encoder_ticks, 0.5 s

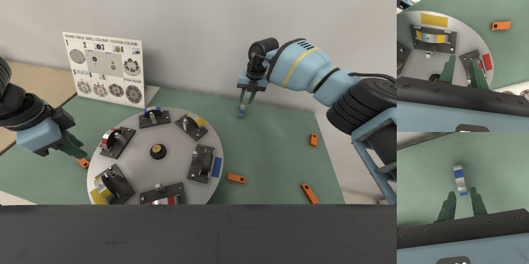R joints 110 22 -85 53 -96 89 -134, 659 -219 906, 0 -1 -100, -27 -96 1, 29. L joints 127 74 -88 135 101 -97 12, 347 311 1010, 1 0 -100, 76 65 1, 29. Torso joints 417. Base. Head 0 54. Camera 182 0 1314, 59 0 -81, 0 -100 0
3303,2298,1076,2652,956,3064,527,29,3497,2894,1048,3588,3202,943,2185,29,417,0,0,2048,2047,2663

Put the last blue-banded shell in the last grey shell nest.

3285,2284,1071,2627,949,3043,524,29,3497,2894,1048,3588,3202,943,2185,29,417,0,0,2048,2047,2663
